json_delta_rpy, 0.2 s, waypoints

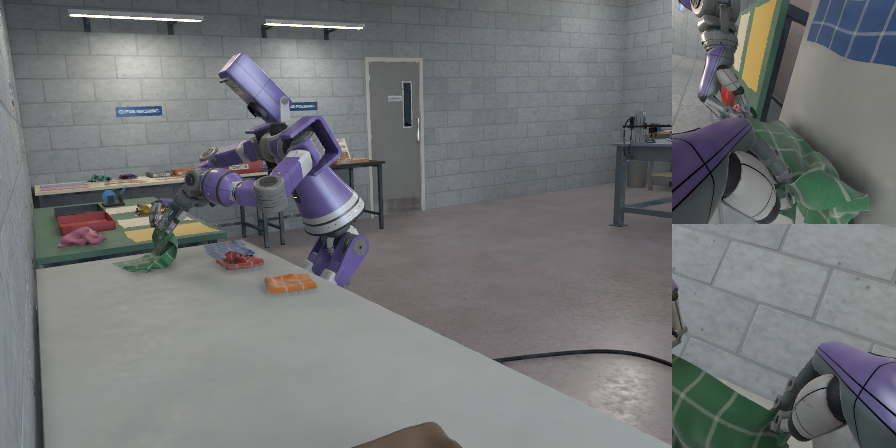R 536 -153 922, 57 35 -74, 78 6 63, 0, tips 16 42 125, 23 50 126, 7 48 125, -13 47 122. L 536 34 922, 62 0 -78, 13 99 11, 0, tips 16 -44 122, 22 -56 126, 4 -53 125, -13 -49 122. Base. Camera 905 1916 1257, -47 -86 -18, -87 48 -5

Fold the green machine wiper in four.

{"right": {"position": {"x": -18.8, "y": -1.1, "z": -17.5}, "rotation": {"roll": 0.0, "pitch": 0.2, "yaw": 0.3}, "thumb": {"thumb_x": 3.5, "thumb_y": 35.2, "thumb_z": -19.2}, "index": {"index_x": -4.6, "index_y": -21.9, "index_z": -10.8}, "middle": {"middle_x": -2.4, "middle_y": -8.6, "middle_z": -5.0}, "ring": {"ring_x": 0.0, "ring_y": 0.8, "ring_z": 0.0}}, "left": {"position": {"x": -18.2, "y": 1.7, "z": -16.1}, "rotation": {"roll": 0.2, "pitch": 0.1, "yaw": 0.2}, "thumb": {"thumb_x": 4.0, "thumb_y": -28.0, "thumb_z": -15.8}, "index": {"index_x": -2.5, "index_y": 21.3, "index_z": -9.9}, "middle": {"middle_x": 0.9, "middle_y": 8.8, "middle_z": -4.5}, "ring": {"ring_x": 0.1, "ring_y": 0.2, "ring_z": -0.1}}}
